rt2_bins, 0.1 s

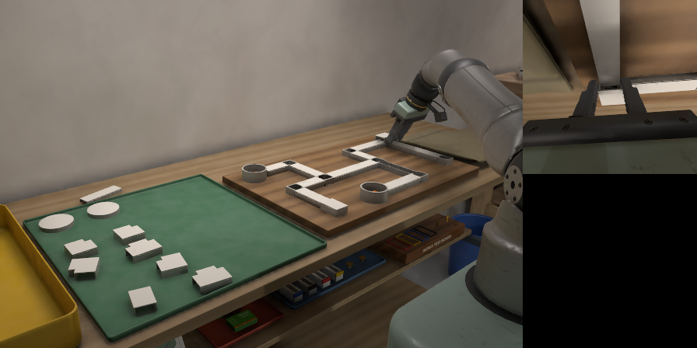R 654 -525 56, 44 1 -90, -1 100 0, 34. Camera -166 642 477, 72 -58 -37, -63 -78 1

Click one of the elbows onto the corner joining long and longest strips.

0 128 128 124 128 128 128 190
